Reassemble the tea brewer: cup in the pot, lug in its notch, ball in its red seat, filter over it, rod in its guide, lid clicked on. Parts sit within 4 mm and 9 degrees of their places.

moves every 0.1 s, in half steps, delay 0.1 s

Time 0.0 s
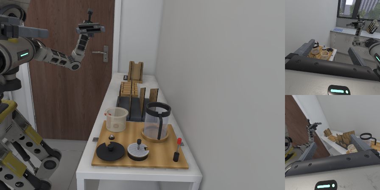C520 R429509374546507588587516453110e397578325 L439511481536507407407516466110e387569553

hold
B505500495
B518500483
B534499469
B544498460
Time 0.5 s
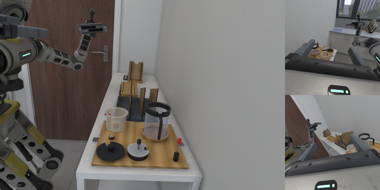C520 R430509372549507587585515450110e397578324 L444511479533507406406516469110e393569552

R504502499 L506502498 B544498460
B534499469
B518500483
L494498502
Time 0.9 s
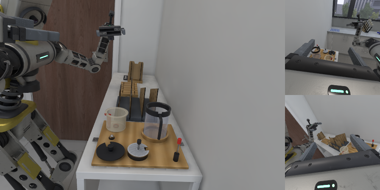C520 R441510366558507581580516442110e402578322 L466512471523507403404516479110e422569549

hold
hold
hold
hold
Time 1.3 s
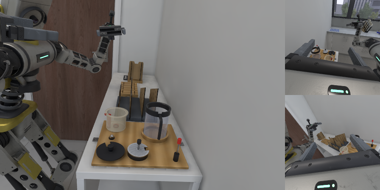C520 R440509366558507581580516441110e402578322 L465511471522507403404516479110e424569549

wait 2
R501500502
R504502502501500502500
R508504504502498506500e507502503
R510506507503498508500e512502503
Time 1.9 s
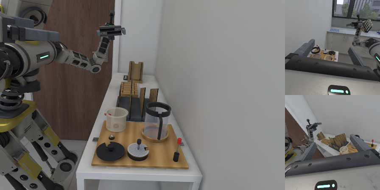C520 R441510367558507581580517442110e402578322 L465511471523507403404516479110e424569549

R514508510504498509500e513502505
R518510514504498512500e513502505
R520510518505496514500e517500507
R522512521504496517500e520502508
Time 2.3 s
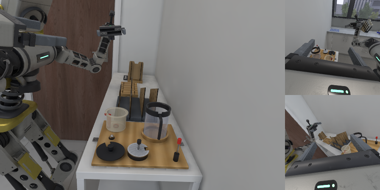C520 R444512369556509583579525444110e405578323 L465511471523507403404516479110e424569549

R525514524504496519500e526500509
R527516530505496521500e528500512
R529518533503494522500e531500512
R528518539503494522500e532498514
